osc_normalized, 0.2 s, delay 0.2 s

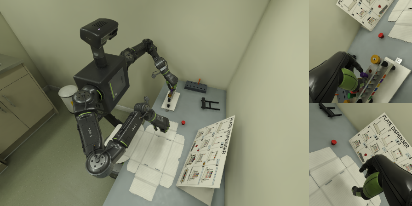R 414 -104 172, 0 0 -100, 94 33 0, 28, tips 15 17 124, 15 76 125, 6 43 74, -10 40 66, -21 39 59. L 382 289 159, 10 19 -98, -93 37 -2, 7, tips 16 -33 125, 16 -64 125, 6 -45 63, -10 -43 56, -22 -42 51. Base. Camera 524 -580 897, -22 66 -72, 95 32 1

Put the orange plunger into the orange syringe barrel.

[0.000, 0.000, 0.000, 0.000, 0.000, 0.000, 0.43, 0.000, 0.000, 0.000, 0.000, 0.000, 0.000, 0.000, 0.000, 0.000, 0.000, 0.000, 0.000, 0.000, 0.000, 0.000, 0.081, 0.087, 0.051, 0.000, 0.000, 0.044, 0.69, -0.006, -0.003, -0.001, -0.003, 0.011, 0.000, 0.000, 0.003, 0.012, 0.000, 0.007, 0.025, 0.004, 0.007, 0.021, 0.000, 0.000, 0.000]
